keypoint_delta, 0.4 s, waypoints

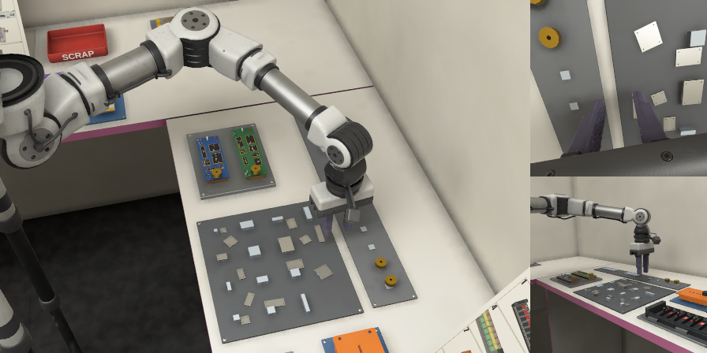R 138 963 773, -1 100 0, -94 -1 -34, 34. Base. Camera 1018, 0 73 69, 100 0 0

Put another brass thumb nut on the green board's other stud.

R571503450484500525521501476
